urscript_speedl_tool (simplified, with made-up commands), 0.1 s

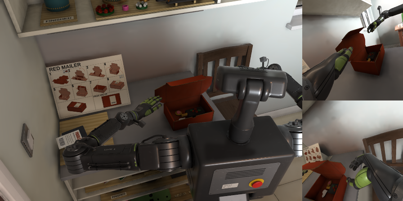R 398 823 1088, -84 50 -19, -23 0 97, 30, tips 15 24 124, 24 69 125, 6 69 125, -10 40 66, -21 39 60. L -15 915 904, 50 82 27, -40 49 -77, 30, tips 55 -104 74, 27 -143 97, 4 -153 102, -17 -145 97, -40 -124 84. Base. Camera 1794, -2 66 75, 100 3 0

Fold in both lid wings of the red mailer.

right: speedl(in_tool([0.000, 0.000, 0.000, 0.00, 0.00, 0.00]), a=5)
right: rq_move(176)
right: set_thumb([0.000, 0.000, 0.000])
right: set_index([0.000, 0.000, 0.000])
right: set_middle([0.000, 0.000, 0.000])
right: set_ring([0.000, 0.000, 0.000])
right: set_little([0.000, 0.000, 0.000])
left: speedl(in_tool([0.001, -0.044, -0.080, 0.21, 0.33, -0.82]), a=5)
left: rq_move(177)
left: set_thumb([0.000, 0.000, 0.000])
left: set_index([0.000, 0.000, 0.000])
left: set_middle([0.000, 0.000, 0.000])
left: set_ring([0.000, 0.000, 0.000])
left: set_little([0.000, 0.000, 0.000])
set_base([0.000, 0.000, 0.00])
